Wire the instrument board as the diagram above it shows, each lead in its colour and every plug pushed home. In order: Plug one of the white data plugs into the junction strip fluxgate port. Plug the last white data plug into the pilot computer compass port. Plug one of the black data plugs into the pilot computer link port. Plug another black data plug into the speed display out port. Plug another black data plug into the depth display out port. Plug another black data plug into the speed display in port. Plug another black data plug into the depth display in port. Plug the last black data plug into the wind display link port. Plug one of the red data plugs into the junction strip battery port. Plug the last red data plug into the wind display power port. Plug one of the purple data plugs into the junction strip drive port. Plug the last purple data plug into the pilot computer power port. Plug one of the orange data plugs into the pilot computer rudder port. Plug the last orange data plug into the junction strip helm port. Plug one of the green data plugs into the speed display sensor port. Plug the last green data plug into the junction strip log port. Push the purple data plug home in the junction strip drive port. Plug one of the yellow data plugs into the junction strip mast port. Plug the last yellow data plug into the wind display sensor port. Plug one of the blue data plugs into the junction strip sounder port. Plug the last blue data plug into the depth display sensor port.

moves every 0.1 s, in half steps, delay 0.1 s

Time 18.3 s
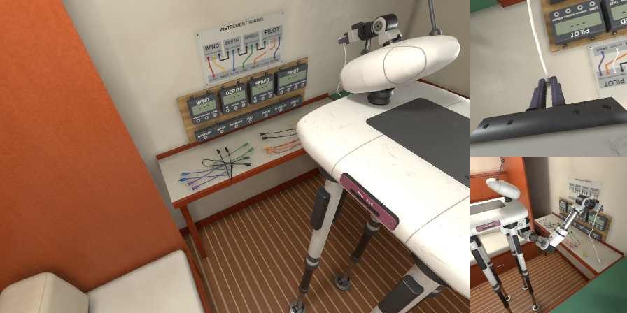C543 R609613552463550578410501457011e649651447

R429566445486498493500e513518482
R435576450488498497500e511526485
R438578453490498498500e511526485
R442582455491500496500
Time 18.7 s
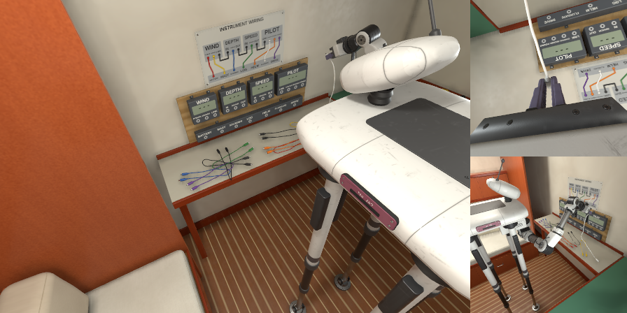C543 R594626540466560573410501457011e652654443

R443586456489500495500
R449592463487500494500
R455596468487498494500e505530494
R462602473487498494500e502526496
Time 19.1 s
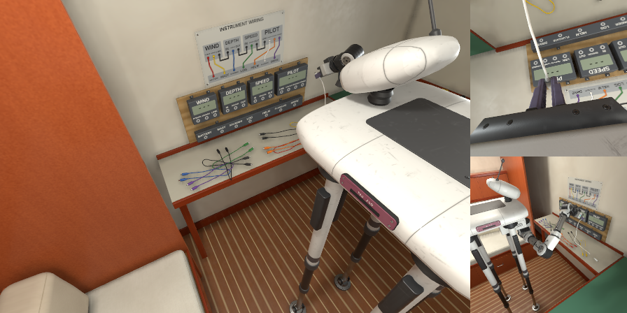C543 R582645531468566568410501457011e653660441

R466604478486500493500e503528499
R471608482484500492500
R475610486484500492500
R478608490484500492500e493532510
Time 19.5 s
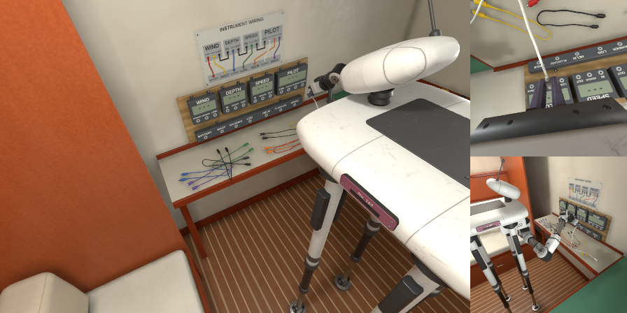C543 R575667526471574561410501457011e654667441

R477608493484500492500e492526512
R472606507484500492500e484522525
R465600523486500493500e474522541
R456584546489500495500e462520557
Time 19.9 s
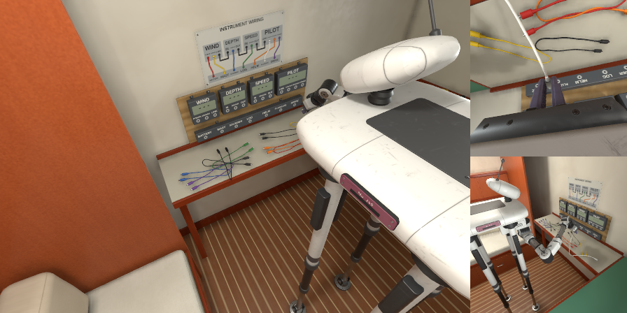C543 R569690526476582552410500457011e651673444

R452568564493500497500e453514567
R449552576495500497500e447506570
R450540583e441504570
R452528584499500497500e442502563
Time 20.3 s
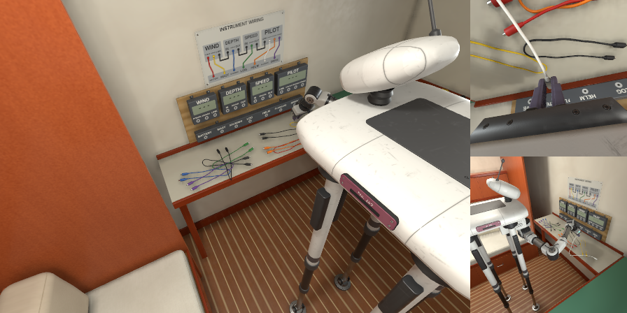C543 R560706538478586546410500457011e642676458

R459520578e442498557
R467510566e454498542
R475504553e463496531
R486498531
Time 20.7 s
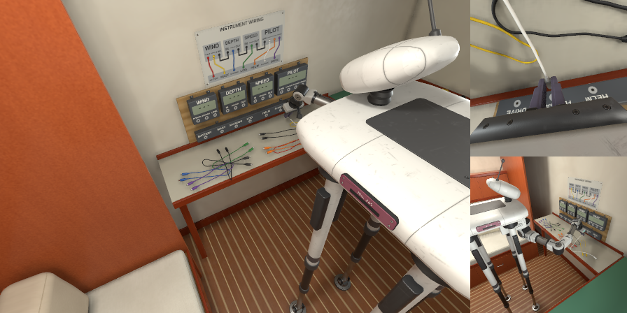C543 R551711554479587545410500457011e630676470

hold
hold
hold
hold
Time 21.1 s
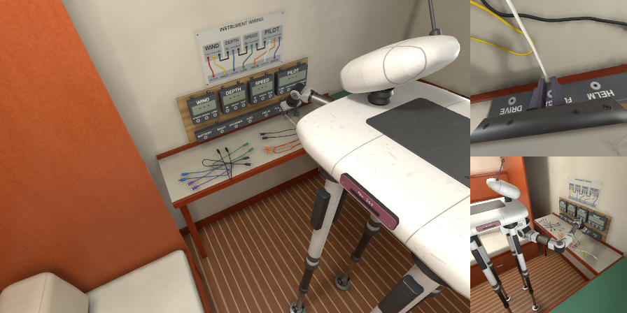C543 R549711558479587545410500457011e627676472

R500500500
hold
hold
R498498508502500501500
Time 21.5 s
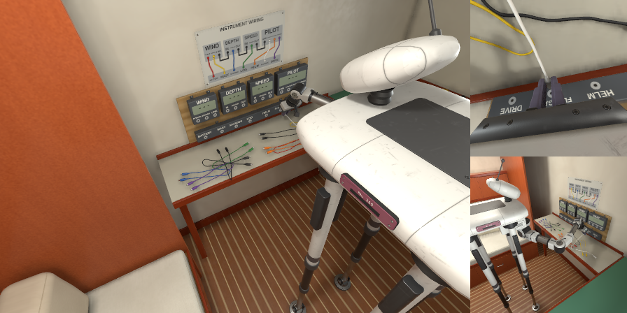C543 R549711558479587545410500457011e627676472

R495494520504500502500
R493494525
R492498523
R491502520
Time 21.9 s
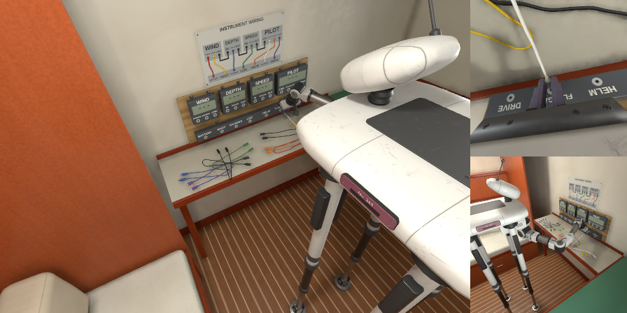C543 R548710562478586547410500457011e626676473

R491502520
R491504520
R489506524
R491506520
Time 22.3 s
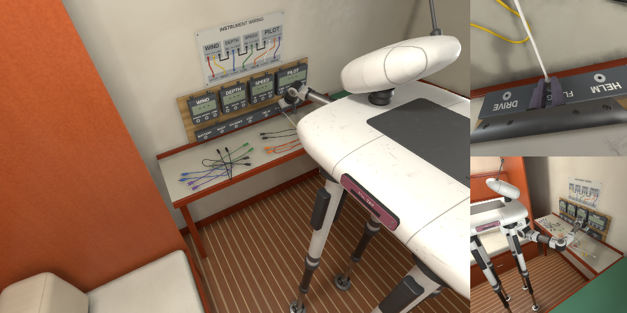C543 R547710565478586546410500457011e623676476

hold
R492506521
hold
hold
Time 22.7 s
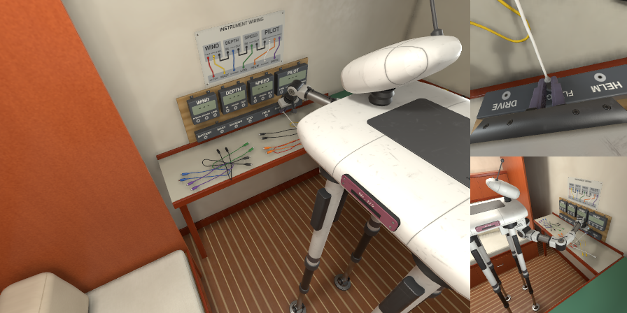C543 R546710565479587544410500457011e622675476

R492506516
R496504514
R498502508
R500502504505500503513
R499500502
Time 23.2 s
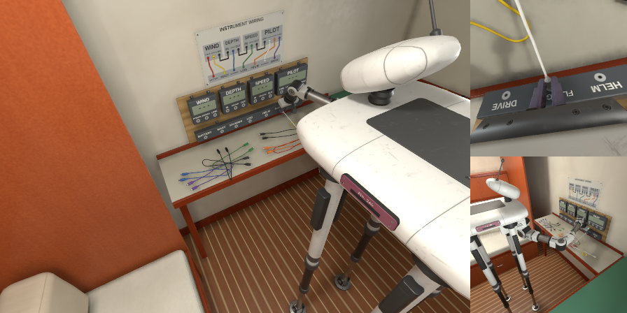C543 R546710565479587545410500457011e622676476

R499500502
hold
hold
R506490492e512492493
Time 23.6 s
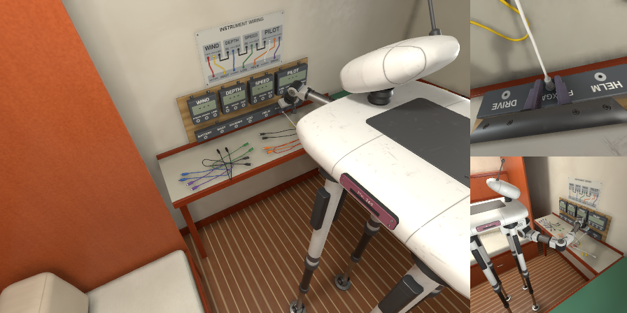C543 R546710565478586546410500457024e623676476

R513472482502502501500e518482491
R532462469500514500500e532480480
R557470458500528500500e543482469
R579484453500540500500
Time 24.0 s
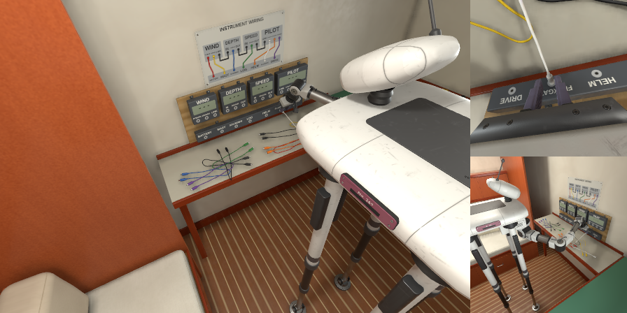C543 R548706562479585547409500458024e627673473

R595496454498548499500
R603504464498556499500
R608508482498560499500e534500465
R608510506498558499500e522496477
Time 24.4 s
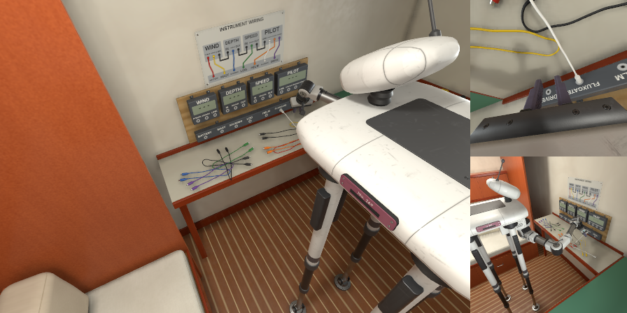C543 R569703552497586551400500494024e637673464

R606512528498556499500e508490493
R604512538498554499500e499494502
R602510541500554500500e490498511
R603508535500554500500e490496511
